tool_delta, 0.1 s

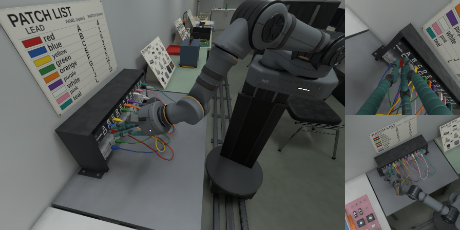R -202 392 394, -86 47 18, -46 -88 10, 16. Base. Camera 576, -1 63 77, 100 1 0

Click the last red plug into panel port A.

R500500508500501500484
